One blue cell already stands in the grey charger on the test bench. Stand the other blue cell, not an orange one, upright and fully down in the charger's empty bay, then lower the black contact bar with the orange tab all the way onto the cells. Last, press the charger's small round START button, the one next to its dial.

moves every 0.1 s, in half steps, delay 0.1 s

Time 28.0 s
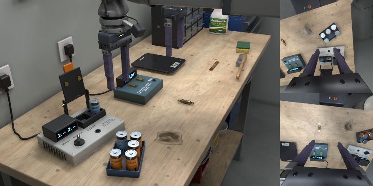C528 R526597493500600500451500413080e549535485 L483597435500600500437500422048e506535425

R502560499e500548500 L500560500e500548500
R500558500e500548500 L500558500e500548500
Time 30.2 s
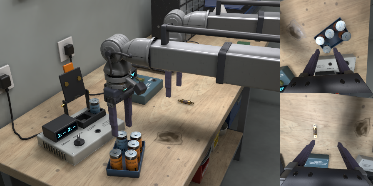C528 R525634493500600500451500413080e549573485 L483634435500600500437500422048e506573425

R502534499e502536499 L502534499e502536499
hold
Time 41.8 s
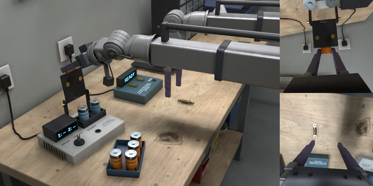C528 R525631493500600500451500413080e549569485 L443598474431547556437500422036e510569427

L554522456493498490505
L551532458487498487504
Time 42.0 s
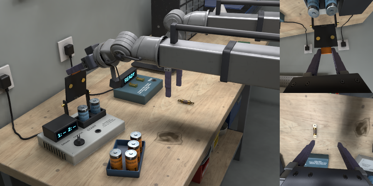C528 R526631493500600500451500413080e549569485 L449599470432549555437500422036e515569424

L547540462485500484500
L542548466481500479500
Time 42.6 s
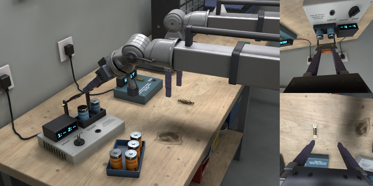C528 R526631493500600500451500413080e549569485 L460612460444569545437500422036e518569421

L514542489479498476500
L510534493483498481500
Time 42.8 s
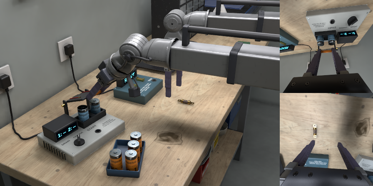C528 R526631493500600500451500413080e549569485 L462617459450576540437500422036e515569423

L506526495485500484500
L503516498490500487500
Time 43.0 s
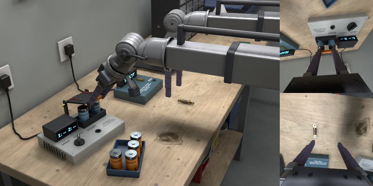C528 R526631493500600500451500413080e549569485 L463620458455582536437500422036e513569425

L502510499494500492500
L500506500496500495500
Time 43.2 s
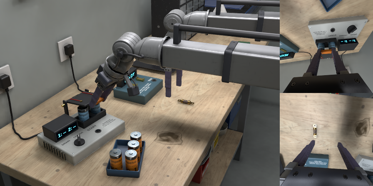C528 R526631493500600500451500413080e549569485 L463621458458584534437500422036e512569426

hold
hold
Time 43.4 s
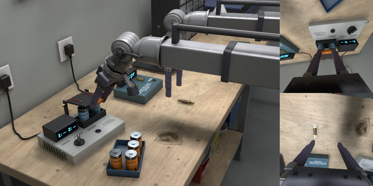C528 R526631493500600500451500413080e549569485 L463622458459585533437500422036e512569426

hold
L500504500496500495500
L500508500495500494500
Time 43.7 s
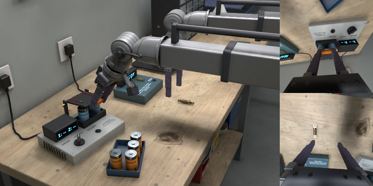C528 R526631493500600500451500413080e549569485 L463622458459585533437500422036e511569426

L500508500494500492500
L500506500
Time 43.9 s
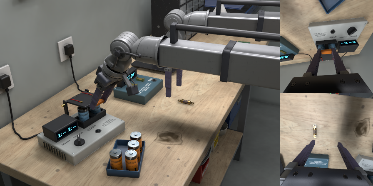C528 R526631493500600500451500413080e549569485 L463623458461586532437500422036e510569427

L500504500496500495500
L500504500
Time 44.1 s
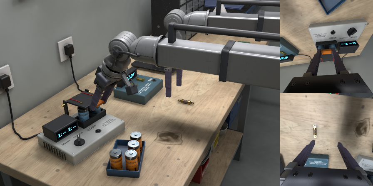C528 R526631493500600500451500413080e549569485 L463623458462587531437500422036e510569427

L500504500496500495500
L500504500
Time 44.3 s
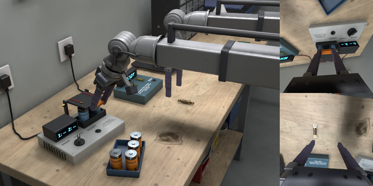C528 R526631493500600500451500413080e549569485 L463624458463588530437500422036e509569428

L500504500496500495500
L500504500495500496500
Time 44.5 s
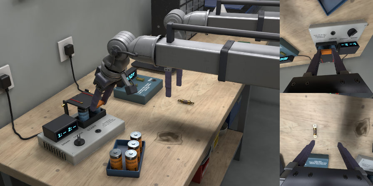C528 R526631493500600500451500413080e549569485 L463624458463588530437500422036e509569428

L500504500495500496500
L500504500496500495500
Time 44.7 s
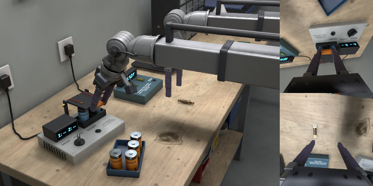C528 R526631493500600500451500413080e549569485 L464624458464589529437500422036e508569428

hold
hold
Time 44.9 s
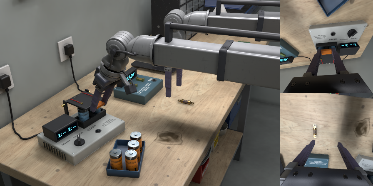C528 R526631493500600500451500413080e549569485 L464625458465589528437500422036e508569429

hold
hold
L500502500498500497500
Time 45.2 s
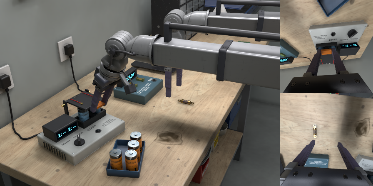C528 R526631493500600500451500413080e549569485 L464625458465590528437500422036e508569429

hold
hold
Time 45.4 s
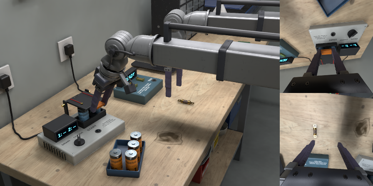C528 R526631493500600500451500413080e549569485 L464625458466590528437500422036e507569429

hold
L500500500499500498510
L500500500499500498508
hold
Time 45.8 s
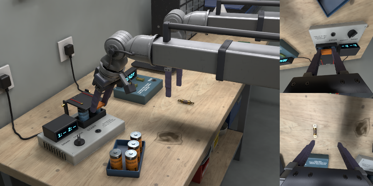C528 R526631493500600500451500413080e549569485 L464625458466590527437500422036e507569429

hold
L503498498
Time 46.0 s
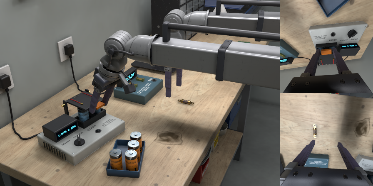C528 R526631493500600500451500413080e549569485 L463625458467590527437500422046e507569429

L521496484
L537496472501500502500
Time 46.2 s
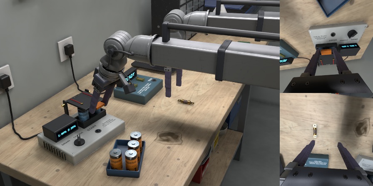C528 R526631493500600500451500413080e549569485 L464625457467590527437500422044e508569428

L542496466
L531496469
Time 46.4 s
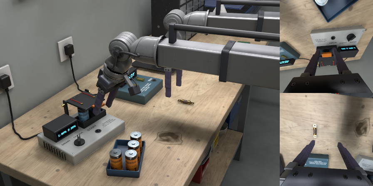C528 R526631493500600500451500413080e549569485 L469625453466590528437500422044e513569425

L513498470
L494498472500500500460
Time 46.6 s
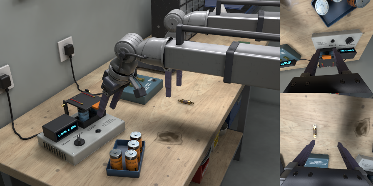C528 R526631493500600500451500413080e549569485 L471625450466590528437500422044e515569422

L479498476500500500460
L472498483500500500460
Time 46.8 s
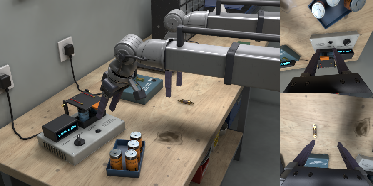C528 R526631493500600500451500413080e549569485 L469625448466590528437500422043e513569420

L474498489
L482498496500500500466
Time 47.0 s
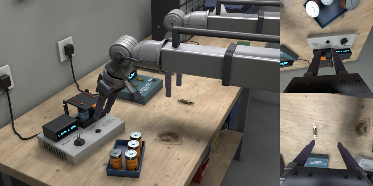C528 R526631493500600500451500413080e549569485 L466625447466590528437500422025e510569419

L492498499
hold
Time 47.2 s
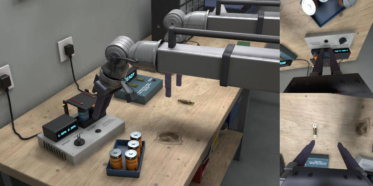C528 R526631493500600500451500413080e549569485 L464625446466590528437500422003e509569419

hold
hold
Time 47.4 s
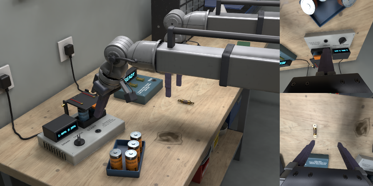C528 R526631493500600500451500413080e549569485 L464625446466590528437500422000e509569419

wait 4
L501498502
hold
L501498502
hold
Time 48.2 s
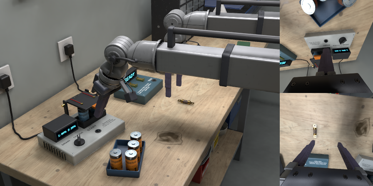C528 R526631493500600500451500413080e549569485 L464625447466590528437500422000e509569419

hold
R500502500 L503502500
R500516500e500518500 L503514500e503518500
R501534502e500534500 L502532499e501534502
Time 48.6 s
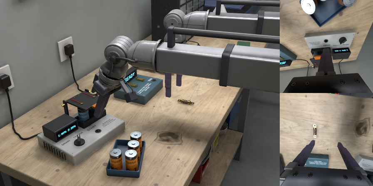C528 R525632493500600500451500413080e549570485 L465626447466590528437500422000e509570420

R503546500e500546500 L500546500e500546503
R502548499e500548500 L500548500e500548503
